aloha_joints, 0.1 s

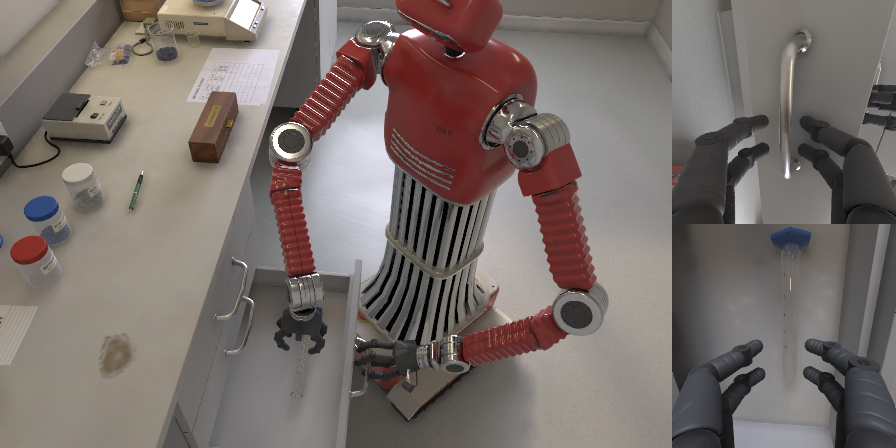R joints 82 -8 -116 53 86 -67 -68, 543 59 595, 3 -10 -99, -70 70 -9, 46, tips 19 -31 147, 18 31 146, -18 31 147, -18 -31 147. L joints 18 47 -70 84 -139 -21 -5, 418 163 504, 63 -68 -38, 26 -28 92, 34, tips 18 25 147, 18 -25 146, -18 -25 147, -18 25 147. Torso joints 326. Camera 927 678 1788, -43 -53 -73, -78 63 0
[0.314, 0.819, -1.215, 1.465, -2.424, -0.359, -0.090, 0.27, 0.018, 0.025, 0.147, 0.018, -0.025, 0.146, -0.018, -0.025, 0.147, -0.018, 0.025, 0.147, 1.427, -0.143, -2.019, 0.926, 1.506, -1.165, -1.191, 0.36, 0.019, -0.031, 0.147, 0.018, 0.031, 0.146, -0.018, 0.031, 0.147, -0.018, -0.031, 0.147, 0.326]

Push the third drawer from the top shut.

[0.336, 0.789, -1.216, 1.448, -2.424, -0.334, -0.087, 0.27, 0.018, 0.025, 0.147, 0.018, -0.025, 0.147, -0.018, -0.025, 0.147, -0.018, 0.025, 0.146, 1.492, -0.163, -1.973, 0.909, 1.553, -1.236, -1.224, 0.36, 0.019, -0.031, 0.147, 0.018, 0.031, 0.146, -0.018, 0.031, 0.147, -0.018, -0.031, 0.147, 0.326]
